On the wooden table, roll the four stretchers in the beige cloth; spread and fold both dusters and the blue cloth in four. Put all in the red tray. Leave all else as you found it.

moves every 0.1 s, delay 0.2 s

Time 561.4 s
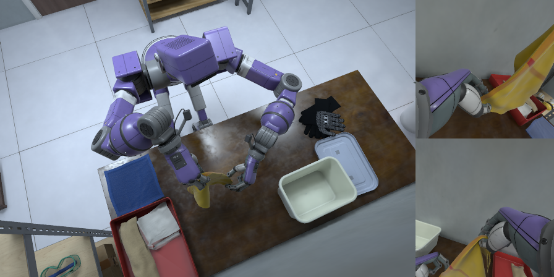C569 R496696296542590488530474408000t516541623i524555625m507555624r490543556e416714329 L519757306421557479475501597013t515466624i523438625m506439625r490460566e584749405

Lt501487496i499505498m500506498
Lr500500497
L501500499t501493498i499504499r500500497
Lm500503499r500500497
Lr500500497
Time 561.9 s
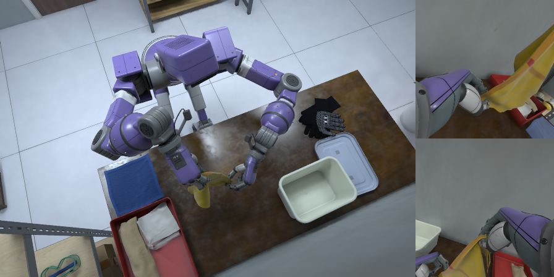C569 R496696296542590488530474408000t516541623i524555625m507555624r490543556e416714329 L519757305421558479475501597000t516457621i523443624m506443624r490460562e584749405

Lt500495499r500500497
Lt500494498i500503499m500503499
Li500504499m500504499r500499497
hold
hold
Lr500499499
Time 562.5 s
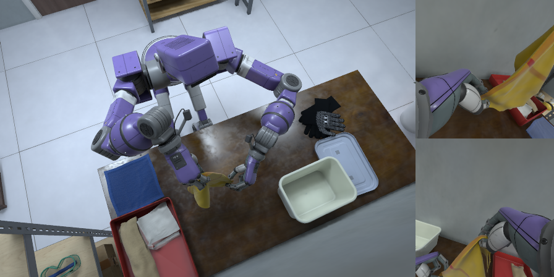C569 R496696296542590488530474408000t516541623i524555625m507555624r490543556e416714329 L519757305421557479475501597000t516457622i523443624m506444624r490459557e584749404

Lt501493498m499504498
Lr500498499
R499501500 Li499504499
R497506500 L504499502500500498500m500505498
R494511500501500501500 L508497505500499495500e504491506
R491517501 L513495508500498493500i500505498
R488520502501500502500 L515495510500498492500t500493497
R487523502501500502500 L515495511500498491500
